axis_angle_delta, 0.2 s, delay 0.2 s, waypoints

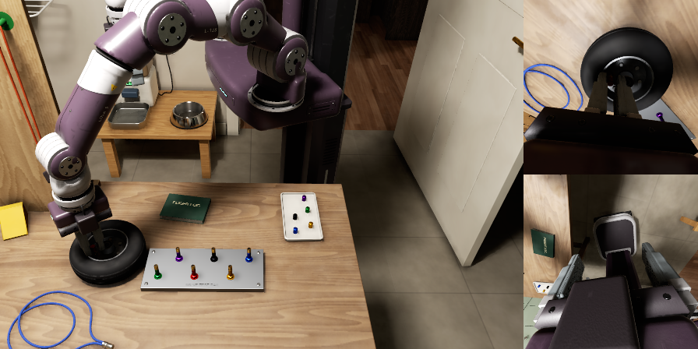R 350 -1 237, 0 0 -100, 0 -100 0, 94. L 517 356 61, 0 0 -100, -97 -24 0, 16. Base. Camera 427 1013 747, -29 -70 -65, -93 36 2

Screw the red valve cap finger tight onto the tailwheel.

right position: 0.1 0.0 0.0; rotation: 0.69 -0.73 -0.01 0.1
left position: 0.0 0.0 0.0; rotation: 0.00 0.00 1.00 39.6
base: 0.0 0.0 0.0
